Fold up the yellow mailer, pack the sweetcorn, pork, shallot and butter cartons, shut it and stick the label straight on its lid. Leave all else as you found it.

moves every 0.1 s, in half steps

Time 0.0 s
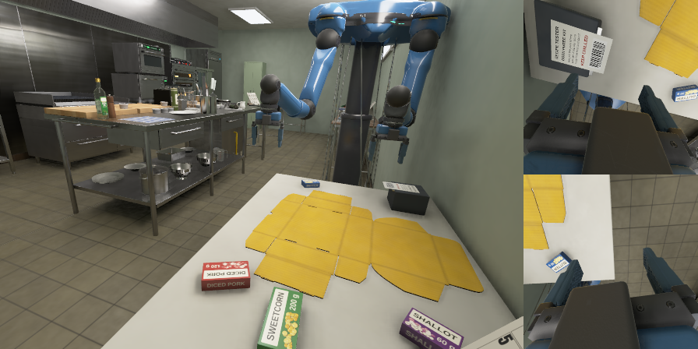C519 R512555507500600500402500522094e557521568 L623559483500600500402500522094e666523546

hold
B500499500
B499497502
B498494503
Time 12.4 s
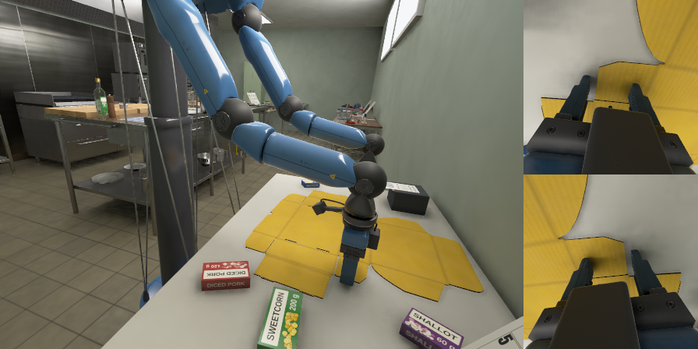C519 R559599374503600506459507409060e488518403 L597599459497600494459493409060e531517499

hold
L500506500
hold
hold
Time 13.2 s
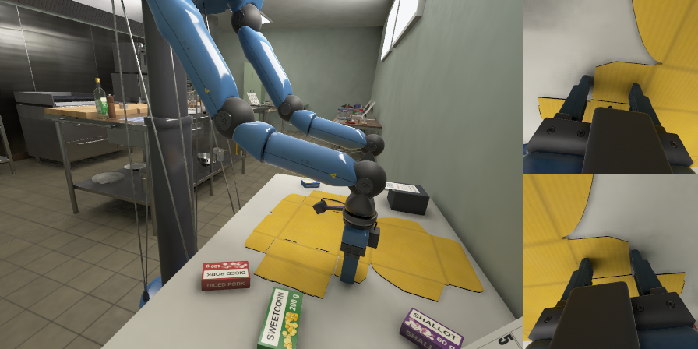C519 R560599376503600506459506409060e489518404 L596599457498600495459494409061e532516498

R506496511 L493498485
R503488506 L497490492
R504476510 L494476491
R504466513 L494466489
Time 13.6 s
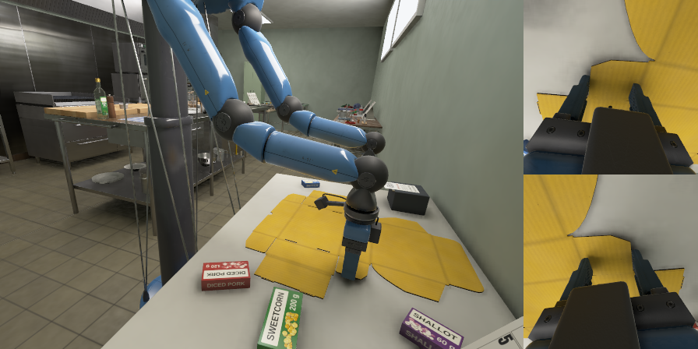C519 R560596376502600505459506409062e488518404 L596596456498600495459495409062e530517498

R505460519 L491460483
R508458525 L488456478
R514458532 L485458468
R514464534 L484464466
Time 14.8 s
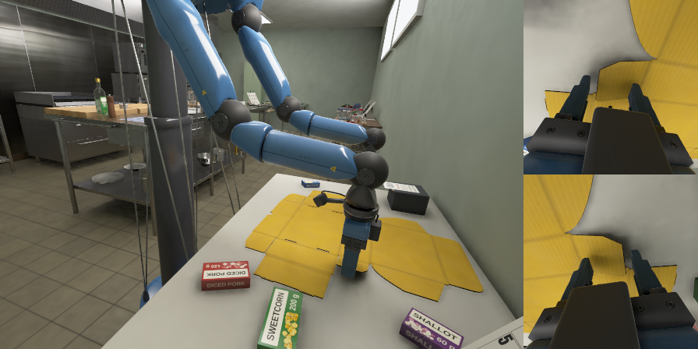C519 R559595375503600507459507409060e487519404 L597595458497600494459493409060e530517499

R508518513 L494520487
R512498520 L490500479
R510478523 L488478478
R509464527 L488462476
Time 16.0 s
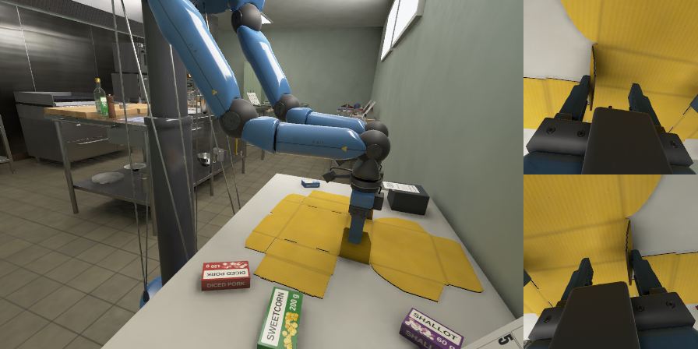C519 R569588396503600506459507409060e490518412 L587588436497600494459494409060e527516490

R512552524 L488552476
R509548517 L493548481
R504538512 L496540488
R503526506 L497528494
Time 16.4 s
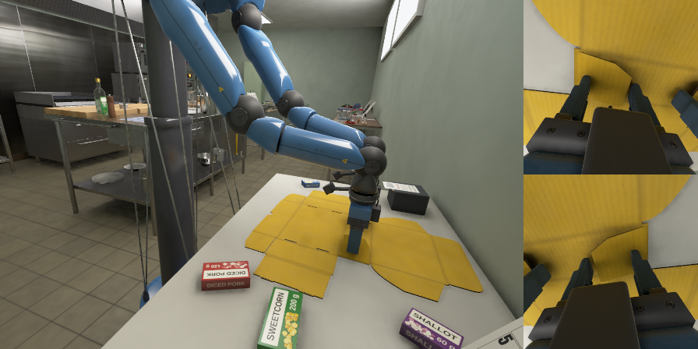C519 R571597400503600506459507409060e494516413 L586597433497600494459494409060e530512486

R500516502 L498516498
R500504500 L500506502
R497488492 L503488508
R491468481 L509470519
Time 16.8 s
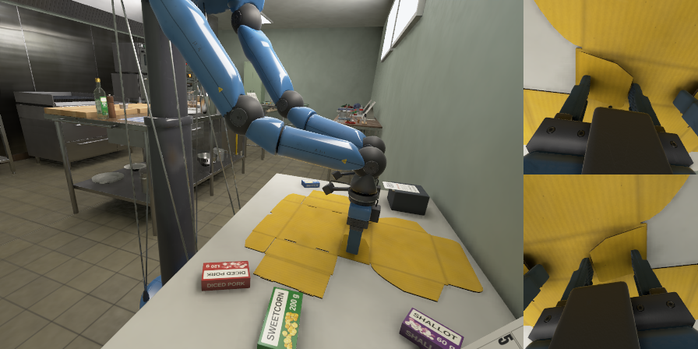C519 R570596399503600506459507409060e494516413 L586596434497600494459494409060e530512486

R486460466 L516460534
R473462462 L510462545
R443476487 L472476551
R417492514 L436492555
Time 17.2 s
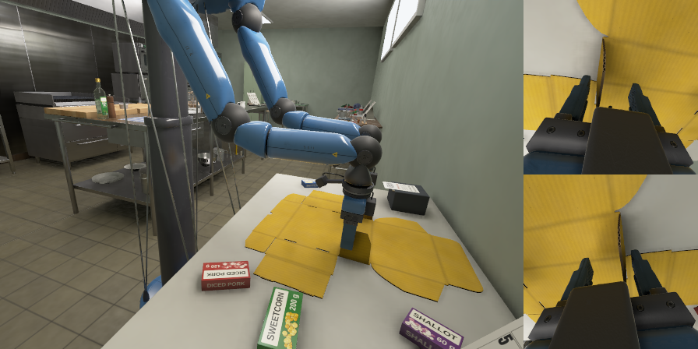C519 R561589394503600507459507409060e485521412 L584589444497600494459493409060e524519494

R407502503 L434502568
R409504477 L455502583
R419506451 L483506594
R428508433 L504508597
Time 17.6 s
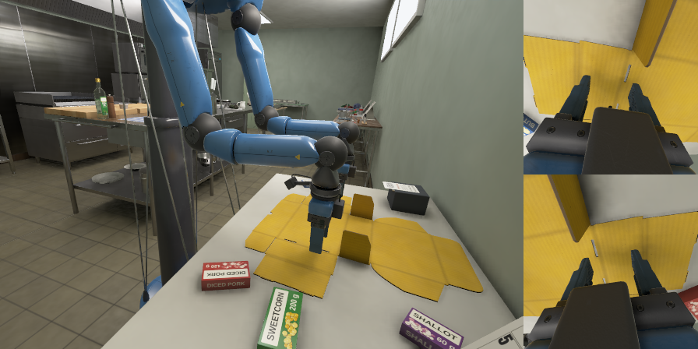C519 R542590387504600506459507409060e468528414 L576590463498600493459493409060e510528507

R435508426 L513508599
R434506424 L515508601
R431506424 L513506601
R434504432 L508506594
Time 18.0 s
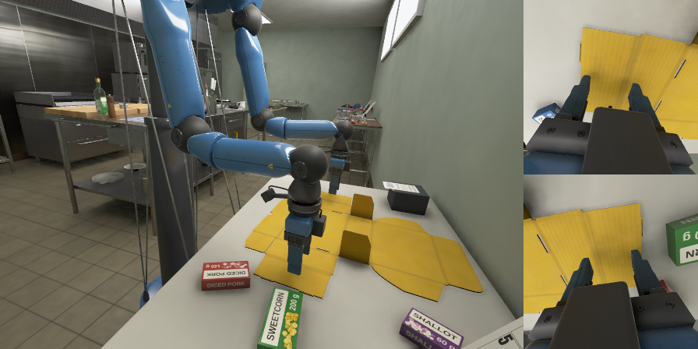C519 R528592371503600507459508409060e461530413 L579592485497600493459493409060e506530515

R459504458 L504504558
R487502486
L502500500
R502500500
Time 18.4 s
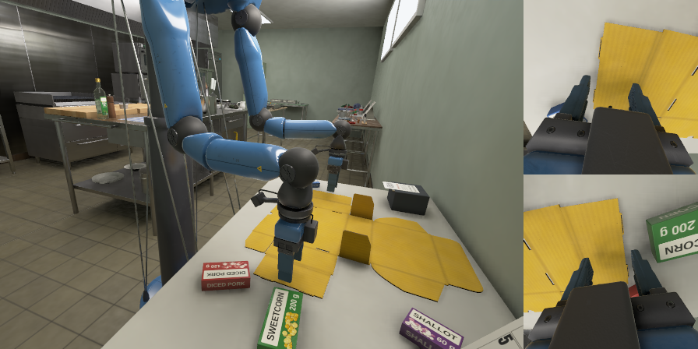C519 R524592367503600507459507409060e459530412 L579592489497600494459493409060e504530517

hold
hold
R498522502 L498520500
R498542502 L498540498
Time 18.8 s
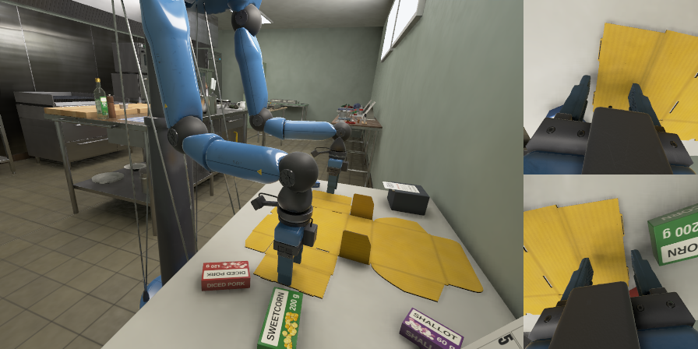C519 R524595367503600506459507409060e459530412 L579595489497600494459493409060e505530517

R500536502 L500536498
R503520504 L499522496
R506508511 L496510488
R509502517 L491504481
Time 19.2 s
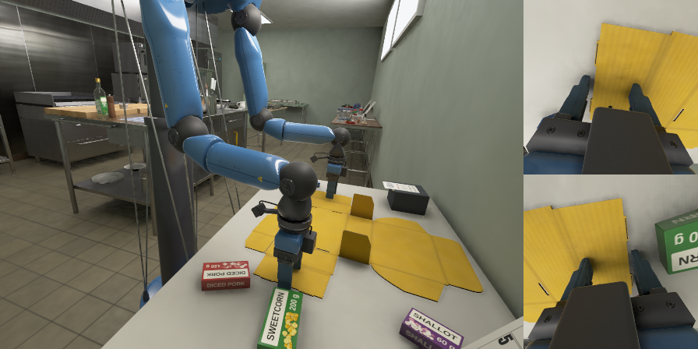C519 R525599369503600506459506409060e459530412 L578599488498600495459494409060e505530517

R507498515 L493498483
R503490508 L497490492
R503478508 L497478492
R504468510 L494468489
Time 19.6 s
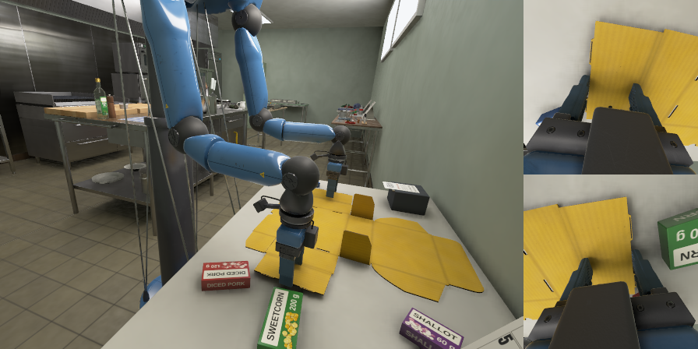C519 R525596370503600505459506409062e459530413 L578596487498600495459495409062e504530517

R507462515 L491462485
R508460523 L488460480
R511462527 L486462476
R513468530 L485468472
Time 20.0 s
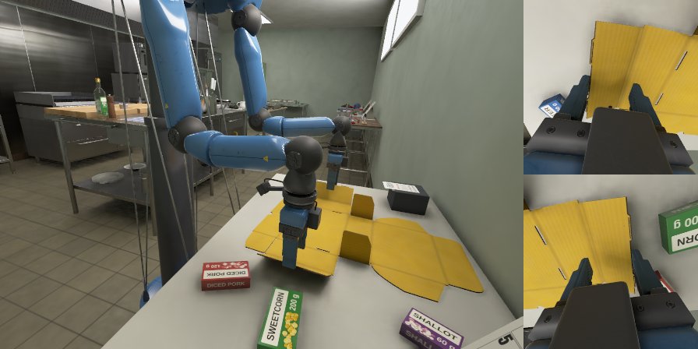C519 R527587373503600505459505409062e459530414 L576587483498600495459495409062e504530516

R514474532 L485476468
R514482532 L485482468
R514492532 L484492466
R516500534 L484500466
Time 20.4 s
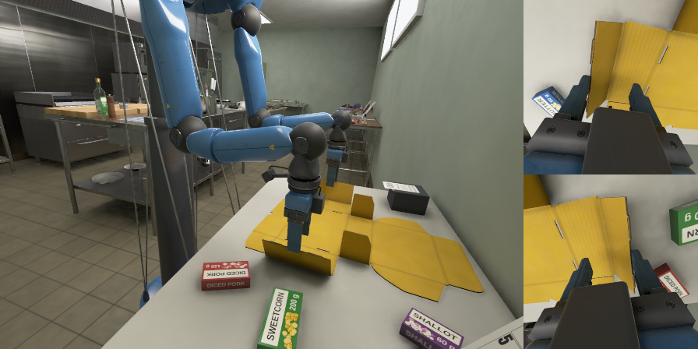C519 R529582379503600504459505409062e459530415 L574582478499600496459495409062e503530515

R516506536 L482506465
R514512534 L484512466
R510516523 L488516478
R504518510 L494520491
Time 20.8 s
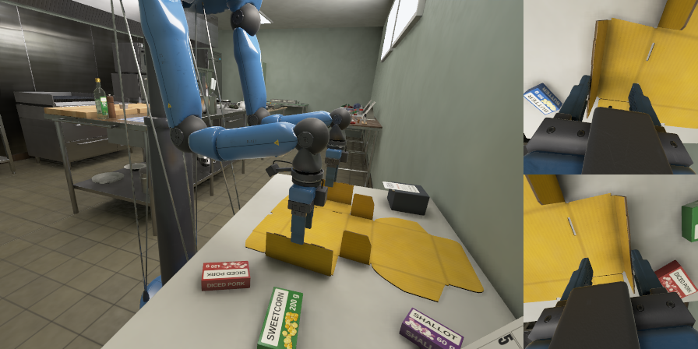C519 R531581384503600504459504409061e459530416 L572580473499600496459496409061e503530513

R491520485 L507520515
R482520465 L514520536
R481514457 L517514542
R476506466 L509506539
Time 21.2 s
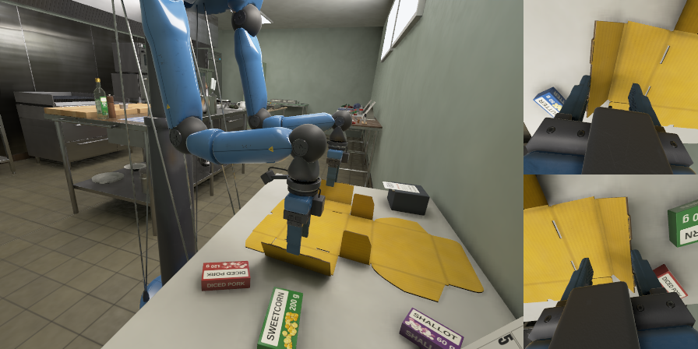C519 R528583376503600506459506409060e459531415 L575583480498600495459494409060e503531515

R452502506 L465502530
R428504553 L414504521498500500500
R417504573 L391506516
R421510574 L392510512
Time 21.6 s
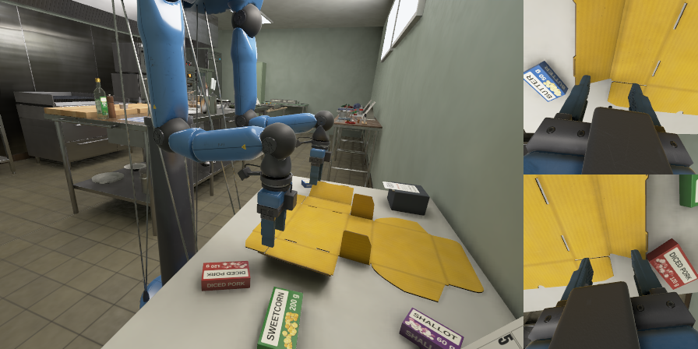C519 R513584387503600506459507409060e445532423 L557584485498600494459493409060e489532522

R443536572 L408534497
R467554566 L428554484
R486540539 L461542484
R498514511
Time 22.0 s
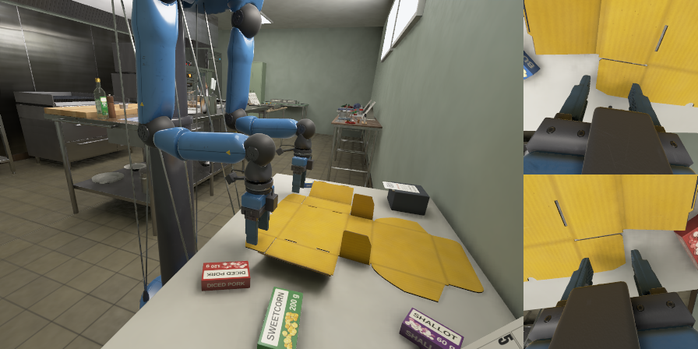C519 R506592398503600506459507409060e432531429 L544592482498600494459493409060e478532528

hold
hold
R500522502 L500522500
R500542502 L500542498
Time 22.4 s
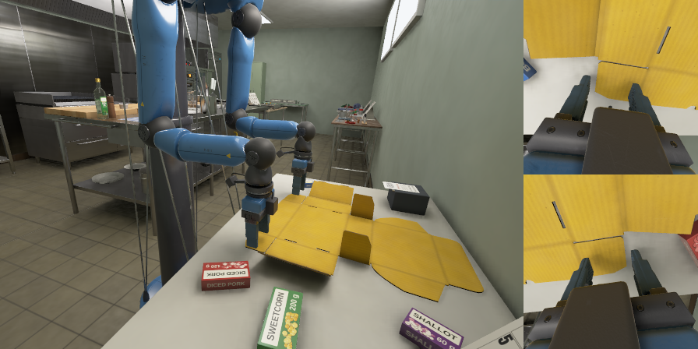C519 R506596398503600506459507409060e433531429 L544596482497600494459493409060e478532528

R502536502 L502536498
R505520503 L501520496
R506510511 L496508488
R507504517 L491504483
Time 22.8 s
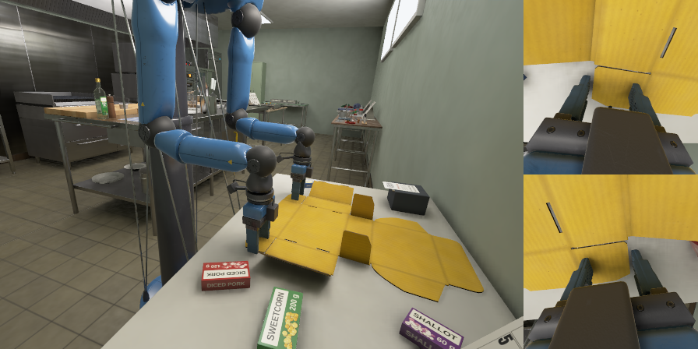C519 R507599399503600505459506409061e433531429 L544599481498600495459494409061e479532528

R507498515 L493498485
R503490508 L496492490
R505476507 L498478490
R504468512 L496466488
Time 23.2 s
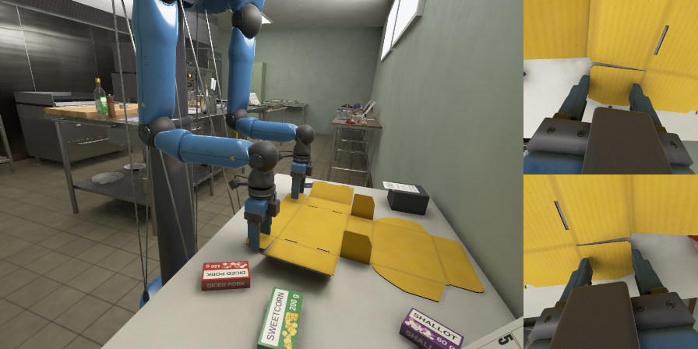C519 R508596400502600505459505409062e433531429 L543596480498600495459495409062e479532528

R507462517 L491458483
R508458525 L488456478
R514458532 L486458468
R514464534 L486464466
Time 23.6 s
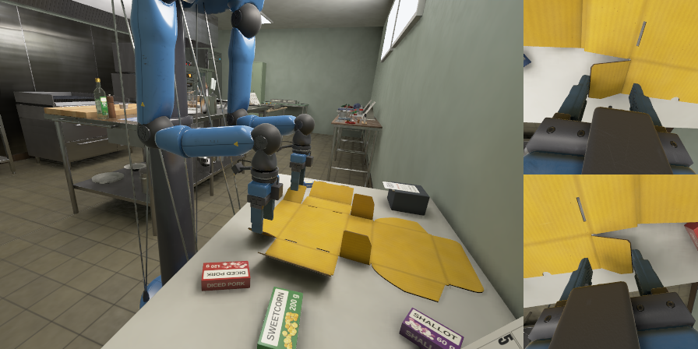C519 R509586405502600504459505409062e432531428 L541586476498600496459495409062e480532528

R507484517 L493482483
R497504492 L505504507
R487518474 L513518526
R484526466 L516524534
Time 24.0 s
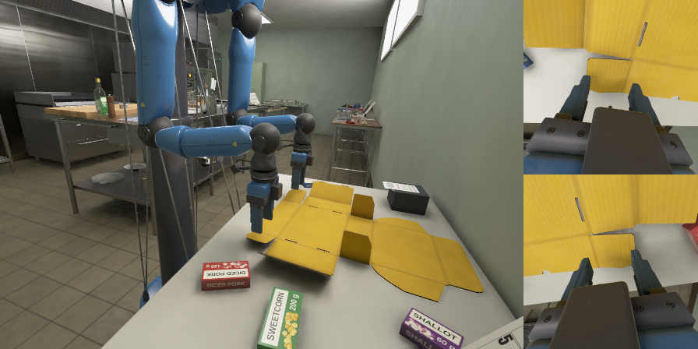C519 R508587402503600506459507409060e432531428 L543587478497600494459493409060e479532528

R485530472 L513530528
R491534481 L507536519
R497538492 L503538508
R503534504 L499534496
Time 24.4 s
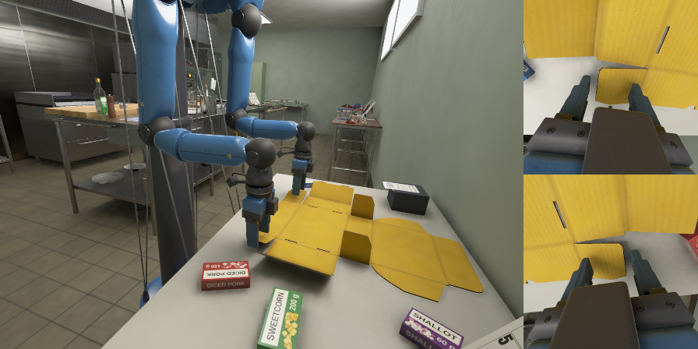C519 R506595399503600507459507409060e433531429 L544595482497600493459493409060e478532528

R506518513 L494518487
R510500521 L490500479
R510480523 L490480477
R510464525 L488464476
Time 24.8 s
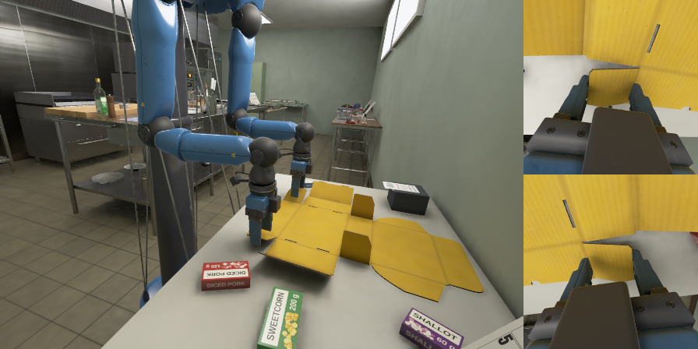C519 R508593402503600505459506409062e433531428 L542593478498600494459494409062e479532528

R514462534 L485462468
R517468540 L481466461
R519472539 L483472456
R521476543 L480476455
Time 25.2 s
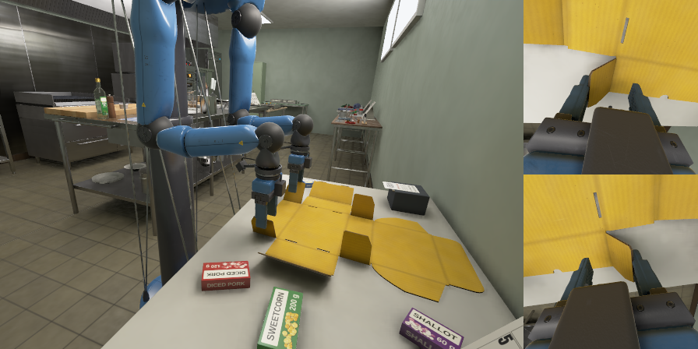C519 R512586411503600506459506409060e433531427 L539586469498600494459494409060e481532528

R522482545 L478482455
R520494547 L478492453
R519520541 L483520458
R516546534 L486546468
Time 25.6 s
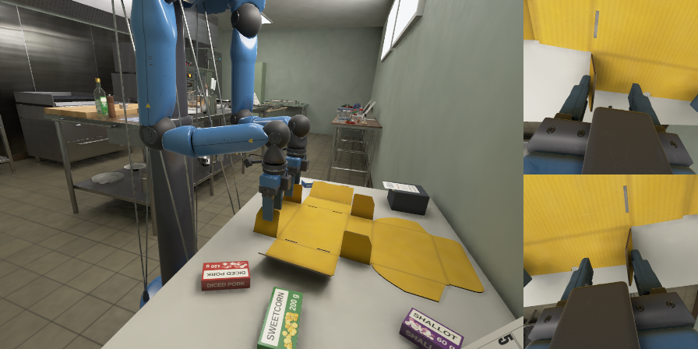C519 R516588420503600506459506409060e435532425 L534588460497600494459494409060e485532525

R510552525 L490552475
R507546517 L491548481
R506538511 L494538489
R503530506 L497528496
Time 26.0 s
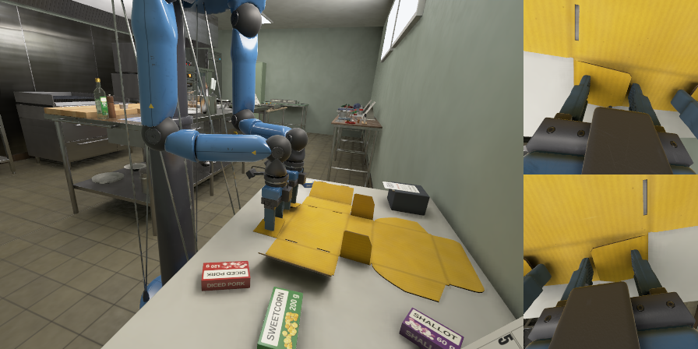C519 R518597424503600506459507409060e437532424 L533597456497600494459493409060e486532524

R500516502 L498516498
R500506500 L500508502
R497490492 L504490510
R491470481 L507470519
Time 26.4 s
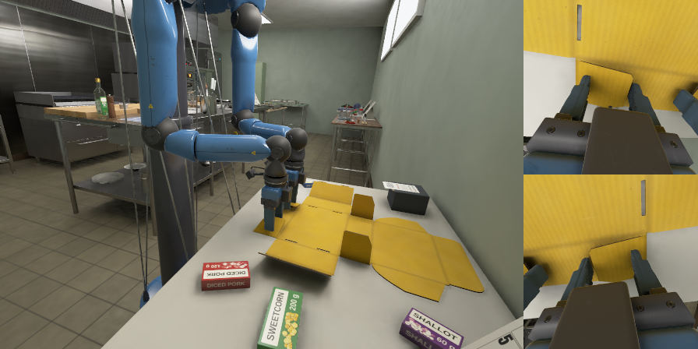C519 R517596423503600506459507409060e437532424 L533596458497600494459493409060e486532524

R484458466 L515460532
R479464459497500496500 L519464543499500496500
R481482457483502483500 L519482543498500476500
R485498460470502467462 L518500537494498454462
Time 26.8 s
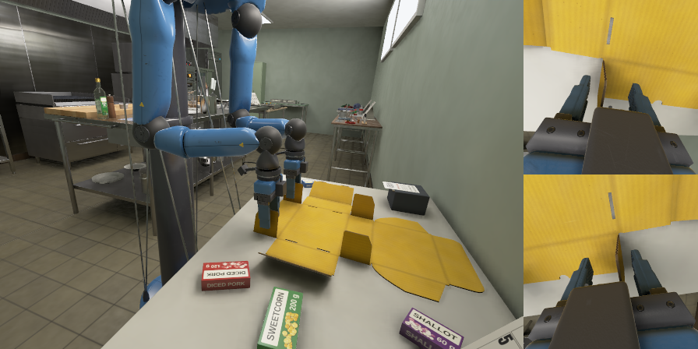C519 R514590413512599498459503409060e430531426 L538590466510599492459497409060e481532529

R492506475468502455500 L514506522487498445500
R498506490471502448500 L508506509479500445500
R501504496473500446500 L505504503477500445500
R503504495475500447500 L504504501477500447500
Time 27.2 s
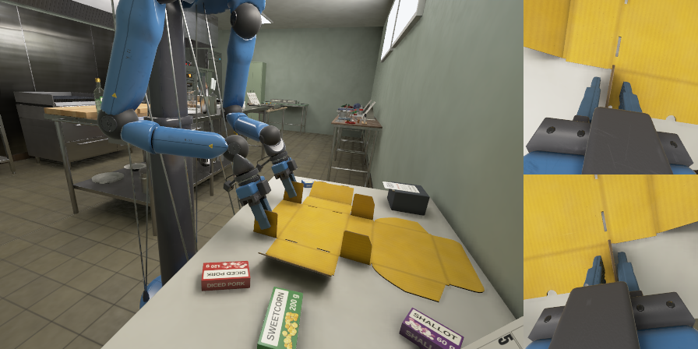C519 R513592411547585477458499409022e409525425 L539591469549585480460501409024e472528547

R502504498478500453500 L504504499478502453500
R502502498481498457500 L502502500479502459500
R502500500486498464478 L500500498482502466478
R501500504493498481500 L498500498491502481500
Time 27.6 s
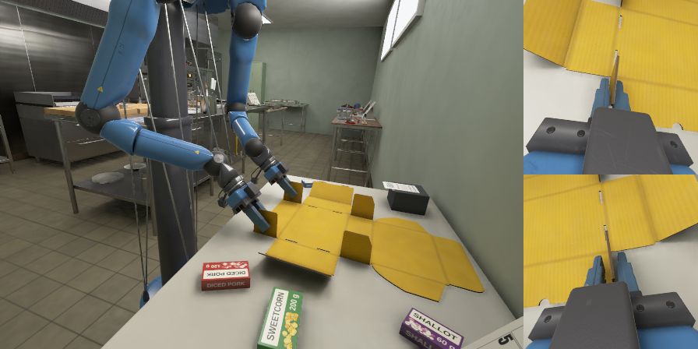C519 R513592410569565468458500409022e401521417 L540592469569565468458500409007e474524557

hold
hold
hold
hold
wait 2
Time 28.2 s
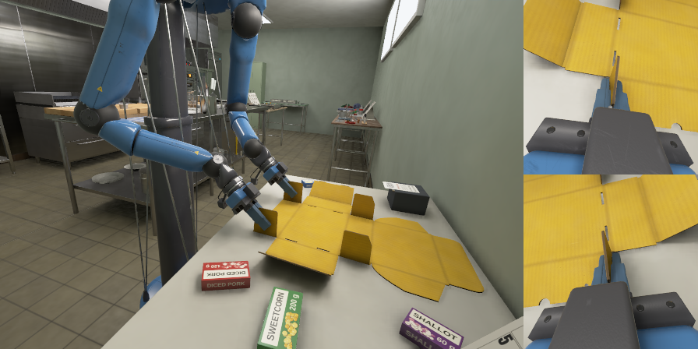C519 R513592411570564468459500409007e401521416 L540592469570564468459500409006e475524558

R502498498504500512500 L504500499506500511500
R505494495510500523500 L508498499510500523500
R511492494514500532500 L512494498515498532500
R513492494517500540500 L514494498521498539500
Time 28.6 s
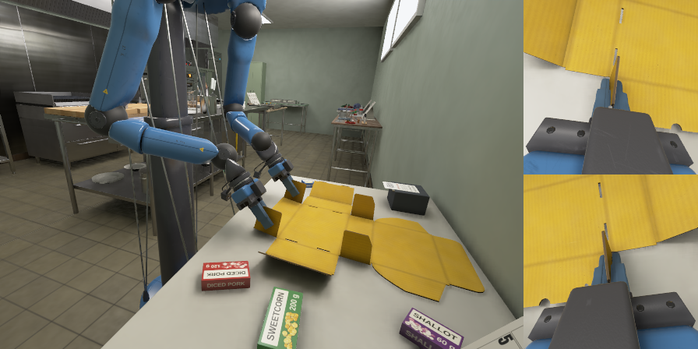C519 R515591410557578474459500409007e404523422 L541591468557578474459500409006e472526553

R513494494519500543500 L513494496521500543500
R515494491520500547500 L515496495522500545500
R515496491520500547500 L515498493524500547500
R515498491520500547500 L515500493524500547500
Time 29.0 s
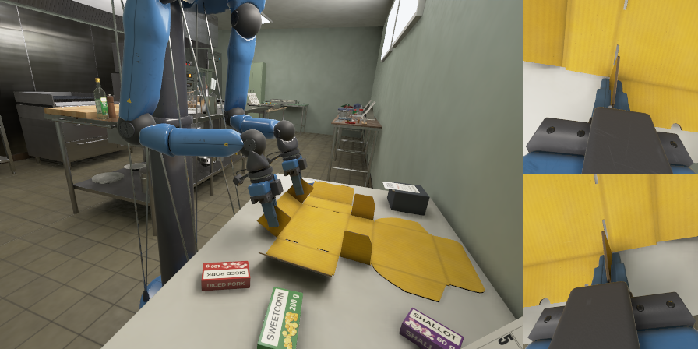C519 R518590409527595488459500409007e420529427 L544589467528595488459500409006e475530537

R515498491520500547500 L515502493522500547500
R515500493519500543500 L513504496520500545500
R513500494516500538500 L512504496519500539500
R511502494513500530520 L510506496515502532500
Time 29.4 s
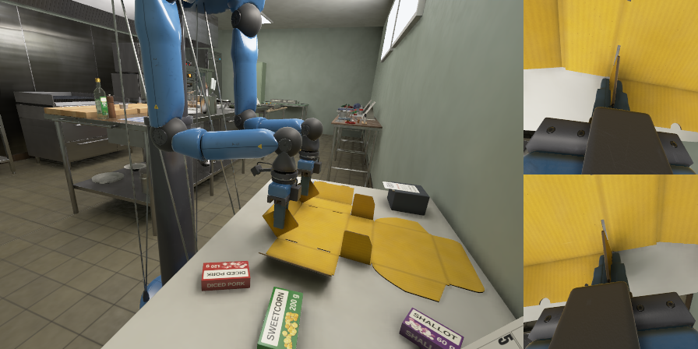C519 R521589407497600502459500409007e443532424 L547589465497600501459500409006e489532521

R506502497507500517500 L506504499509502517500
R502500498 L502504502503500506500
L498504502
hold
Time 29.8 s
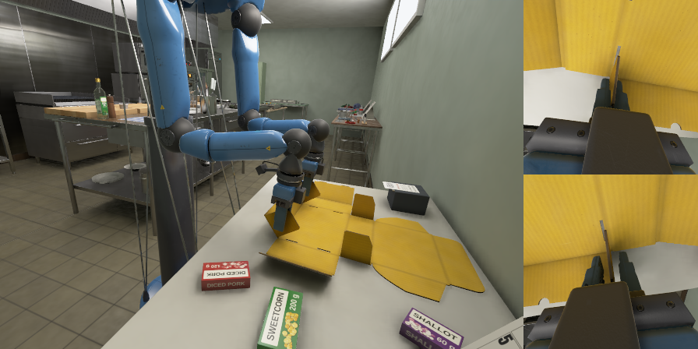C519 R521589407492600503459500409027e448532423 L548589465493600503459500409006e493532517

hold
R498494502500500498500
R476466514494498487500
R452438526490494475504
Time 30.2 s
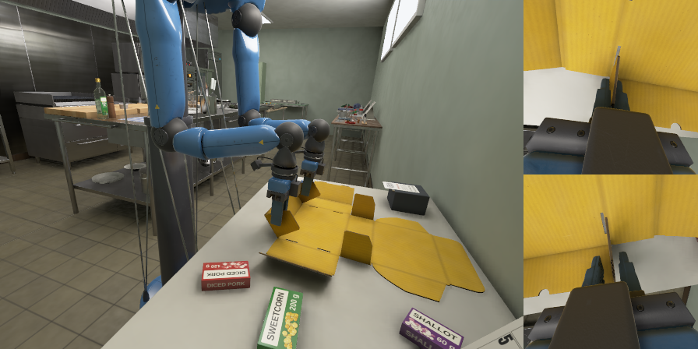C519 R518584409499600500460500408027e443532424 L548589465493600503459500409006e493532517

R454442540491478469500
R469462548490460467500
R484480549491450469500
R494492548491448471500
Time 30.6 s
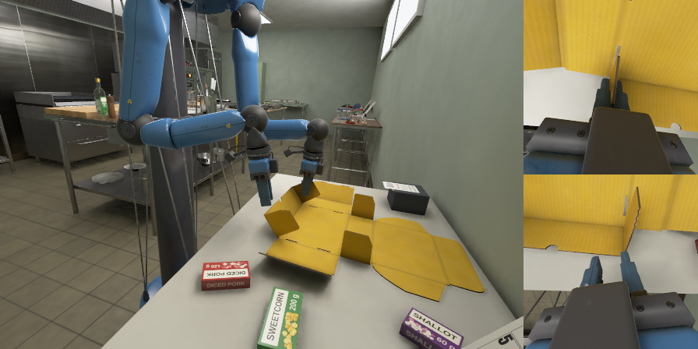C519 R511577419524597497490499401031e421529426 L548589465494600503459500409006e493532517

R500498547491446473500
R504498548491446473500
R508498547487446474500
R514502546485448474500
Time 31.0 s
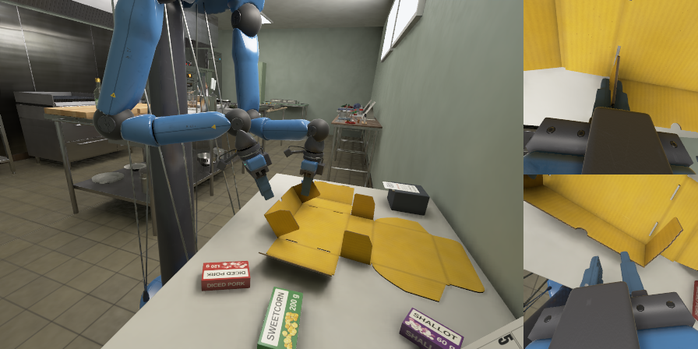C519 R513576430543590502530488405031e409525422 L548589465493600503459500409006e493532517

R519506543483450472500
R523508543481450473500
R526508544479448473500
R526508544479448473500
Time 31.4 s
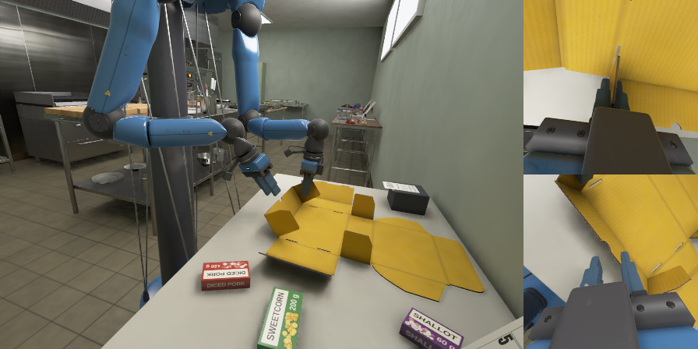C519 R518578439558581510559466427031e406524416 L548589465493600503459500409006e493532517

R524510545479450473500
R524508545479450473500
R524508545479450473500
R525512540480454475496
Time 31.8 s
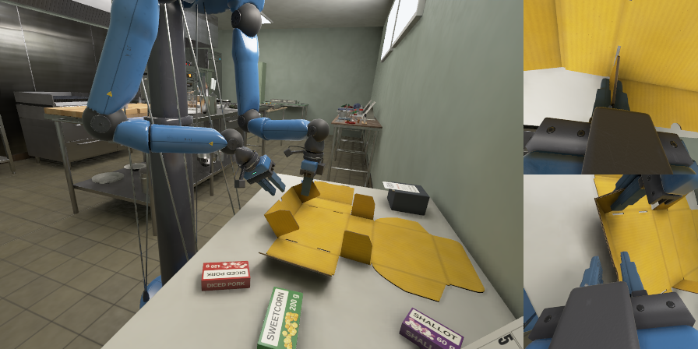C519 R523580449568570522571443460031e408524413 L548589465493600503459500409006e493532517

R531530517487472484500
R539548493497490494492
R536550484
R528538487500500500478
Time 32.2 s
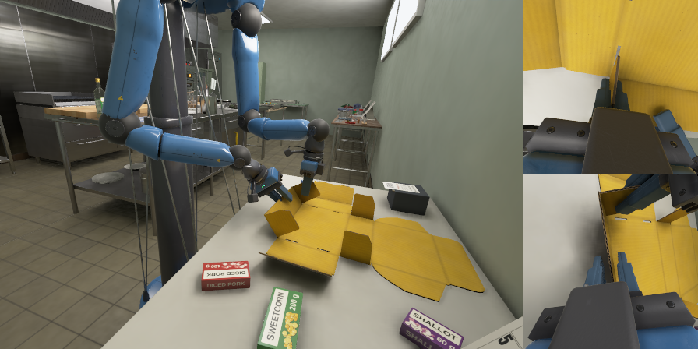C519 R531590448570567525572438468016e414527418 L548589465493600503459500409006e493532517

R515522491
hold
R500506498500502502500
hold
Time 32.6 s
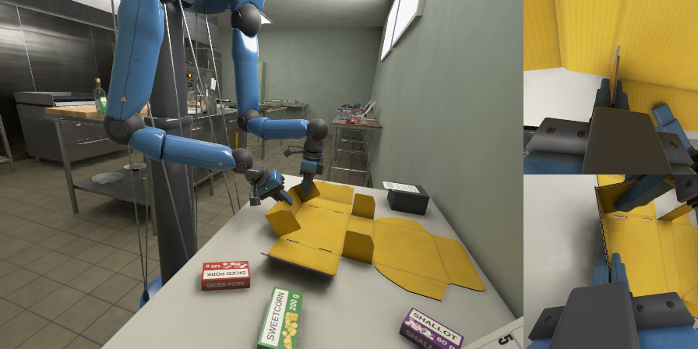C519 R532591448570567525571438468007e416528419 L548589465494600503459500409006e493532517

hold
L498504500503502504520
hold
hold
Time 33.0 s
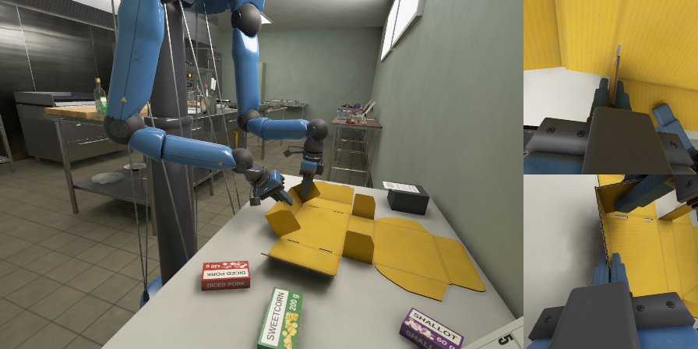C519 R532591448570567525571438468007e416528419 L548589465494600503459501409017e493532517

hold
hold
L500498500500500502500
R500500502503500504500 L504492499
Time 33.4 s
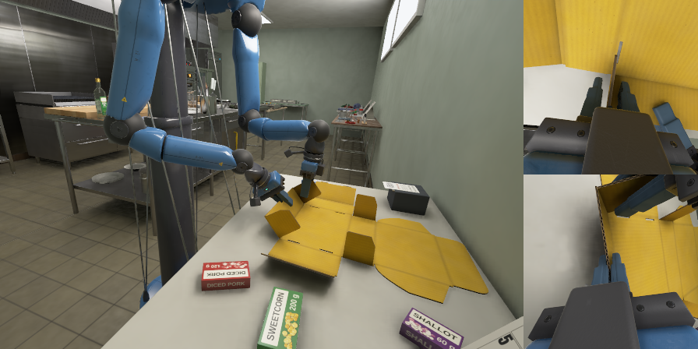C519 R532591448570568525572438468007e416528419 L548589465492600504459500409026e493532517

R500500500506500511500 L527460489497500494500
R502500500512500522500 L553428477494502489540
R506500499516500534500 L562434473494520491540
R510500496519502541500 L562458473497542492540
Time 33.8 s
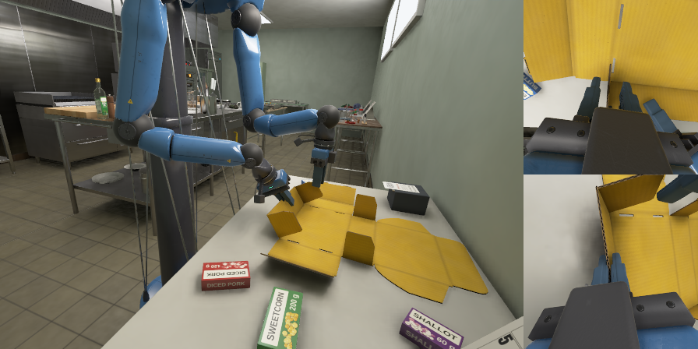C519 R533590447556577530581455464007e421529421 L559577461499600500449500414039e499531513

R512500496521502543500 L557480476497556496540
R512500496522500545500 L549494480500560500540
R512502496520500545500 L546502482500560500527
R512504496519502541500 L545502480500562500500
